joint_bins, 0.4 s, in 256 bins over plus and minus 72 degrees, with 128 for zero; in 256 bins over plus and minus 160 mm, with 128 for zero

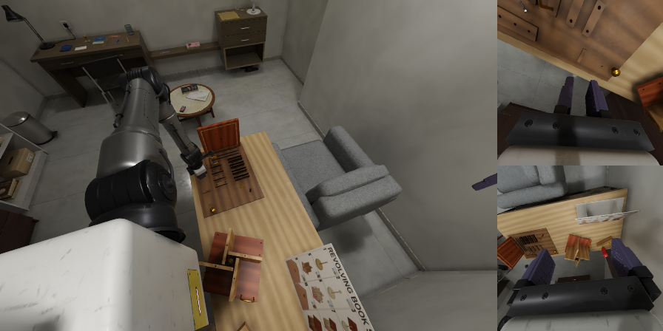R joints 109 3 -96 52 -72 98 -131, 627 5 741, 0 0 -100, 0 -100 0, 94. L joints 9 89 -91 100 33 -13 76, 88 577 207, 1 0 -100, 31 -95 0, 23. Torso joints 680. Base. Head 71 58. Camera 183 65 1015, 17 50 -85, 95 -33 0

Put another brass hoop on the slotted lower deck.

128 128 128 128 128 128 128 255 137 123 127 107 212 129 34 64 128 128 128 128 128 128
